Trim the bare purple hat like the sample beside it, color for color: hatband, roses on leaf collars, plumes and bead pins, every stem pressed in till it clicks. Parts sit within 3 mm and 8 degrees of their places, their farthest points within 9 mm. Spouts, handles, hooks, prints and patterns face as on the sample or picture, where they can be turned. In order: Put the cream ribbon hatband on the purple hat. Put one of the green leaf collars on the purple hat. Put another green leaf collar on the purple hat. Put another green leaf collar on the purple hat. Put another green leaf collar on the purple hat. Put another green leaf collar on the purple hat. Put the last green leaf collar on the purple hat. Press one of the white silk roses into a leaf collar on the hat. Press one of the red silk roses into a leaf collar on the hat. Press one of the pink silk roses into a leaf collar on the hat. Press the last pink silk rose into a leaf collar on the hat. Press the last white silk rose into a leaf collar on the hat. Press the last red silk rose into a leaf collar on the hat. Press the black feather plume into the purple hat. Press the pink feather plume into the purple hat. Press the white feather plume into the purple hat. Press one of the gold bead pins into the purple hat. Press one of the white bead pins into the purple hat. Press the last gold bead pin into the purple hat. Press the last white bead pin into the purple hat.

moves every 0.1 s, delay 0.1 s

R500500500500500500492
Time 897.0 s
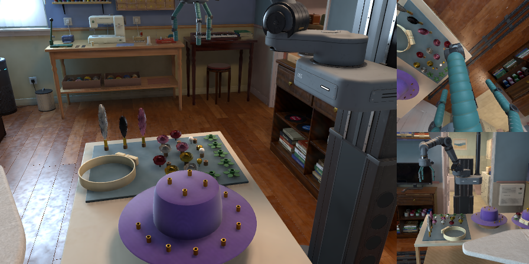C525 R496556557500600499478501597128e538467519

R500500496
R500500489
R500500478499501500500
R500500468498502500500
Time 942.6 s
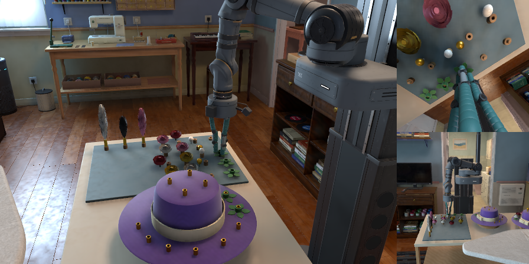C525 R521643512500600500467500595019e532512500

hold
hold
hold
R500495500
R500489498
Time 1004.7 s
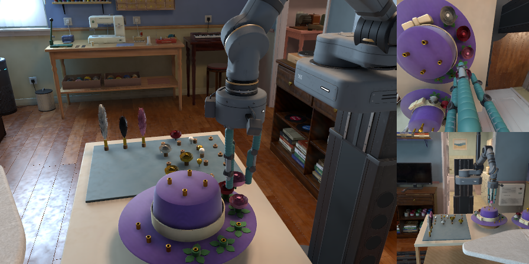C525 R523607403500600501561499579038e557486420

R504526489499501500500
R502527494
R501522498
R500515500
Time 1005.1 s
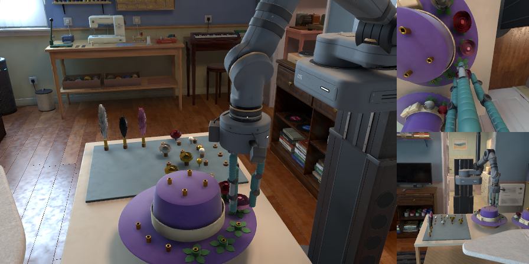C525 R525618399501600500562499578038e555494415

R500507500
R500502500
hold
hold
R500504500
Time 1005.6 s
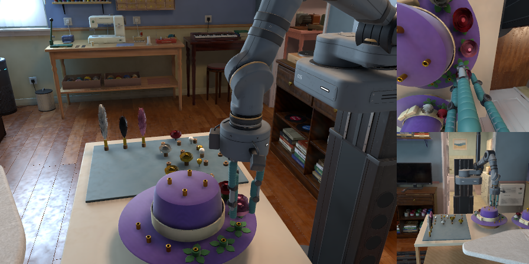C525 R525621399500600500562500579038e553497414

R500508500
R500509500
R500508500
R500508500
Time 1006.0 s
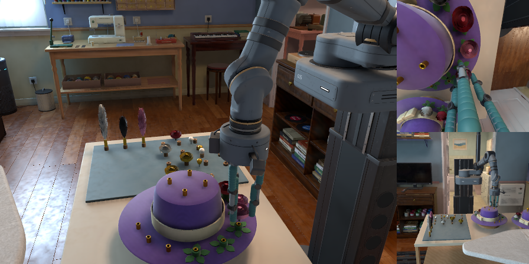C525 R525624399501600500562500579038e552499414

R500508500
R499508500e500507500
R500508500e500508500
R500508500
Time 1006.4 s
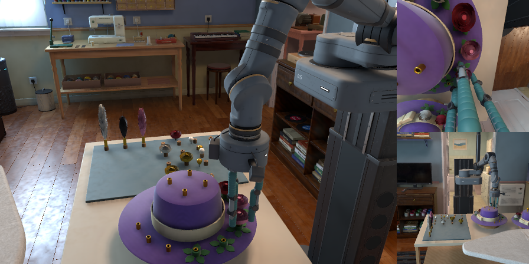C525 R525627399501600500562500578038e551502413

R500508500
R500511500
R500513500
R500514500
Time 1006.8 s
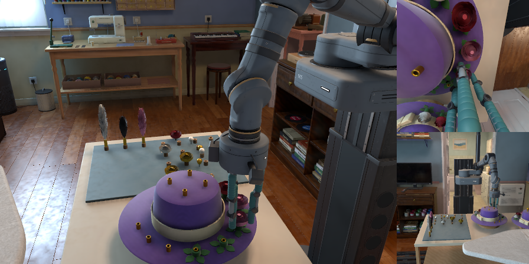C525 R525628399501600500562500579038e551503413

hold
hold
R500507500
R500501500500500500513
R500500500
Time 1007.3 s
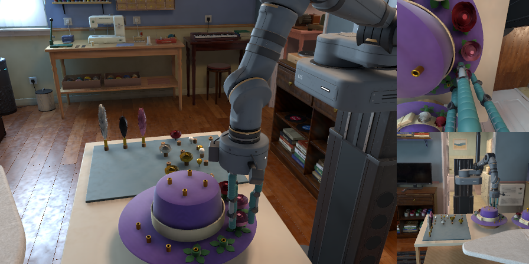C525 R525628399501600500562500578038e551503413

hold
hold
hold
hold
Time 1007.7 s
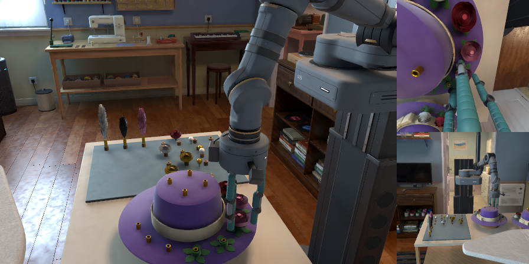C525 R525628399501600500562500578051e551503413

hold
hold
R500494500
R500486500
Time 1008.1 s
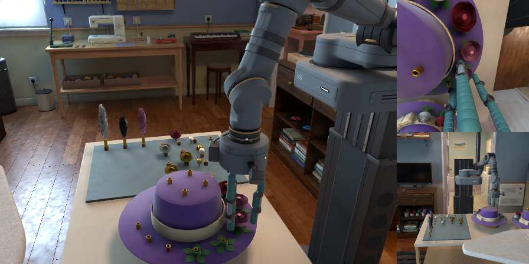C525 R525628399501600500562500578051e551503413

R499474503501499500500
R498464508501498500500
R491458520500496500500
R485460534500493499500
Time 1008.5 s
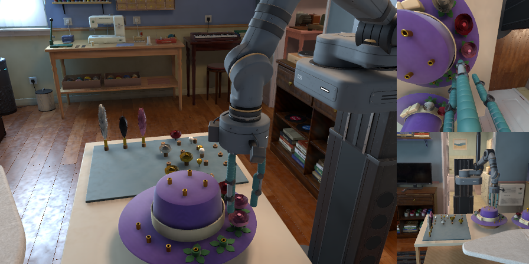C525 R524615401500600500560500580051e554494416

R478472546500489499500
R474486554501487499500
R473498557501487499500e479499532
R474504557500487499500e478504534
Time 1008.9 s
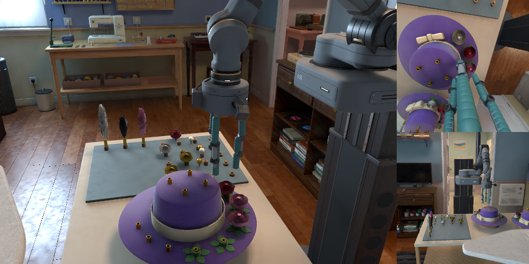C525 R514605422500600500546500589051e551484429

R475507557500487500500
R473507557501487500500
R472506557501486500500
R474507557501486500500
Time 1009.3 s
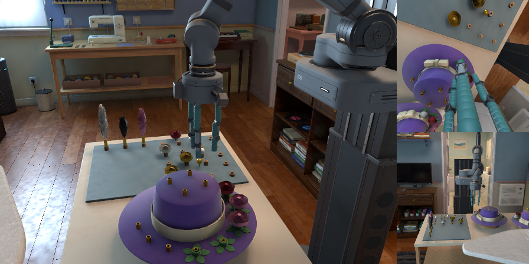C525 R502607446501600500527500596051e541486443

R474507556501487501500
R474507556500487501500
R474507556500486500500e478514536
R474507556501486500500e478518535
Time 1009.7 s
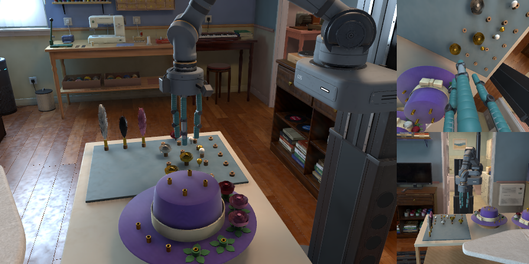C525 R491610471501600499507501600051e529491459

R474508556501487501500
R474509554500487501500
R476511550500488501500
R479514544501490501500
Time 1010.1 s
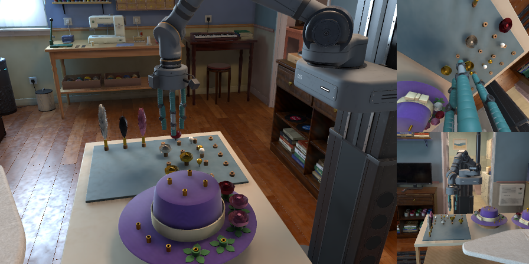C525 R479614495501600499486501599051e519498476

R484517535501492501500
R488519526500493501500
R491523517500495501500
R493525511
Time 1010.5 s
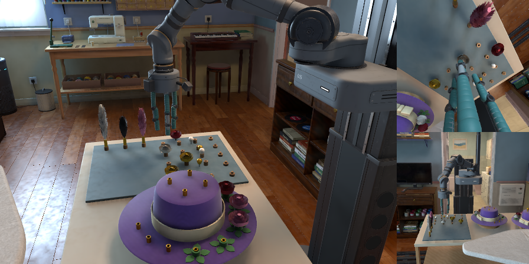C525 R473622510501600499474501597051e511507488

R497522505501499501500
R499516501
R500508499
hold
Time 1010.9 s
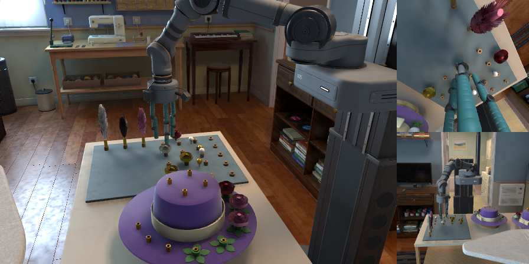C525 R472631512501600500473501596051e508514491

R500499500500500500500
hold
hold
R500505499
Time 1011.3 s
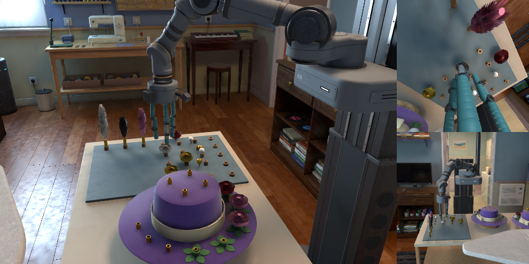C525 R472631512501600500473500596051e508515491

R500510498
R500517498
R500522499e498520500
R499519500
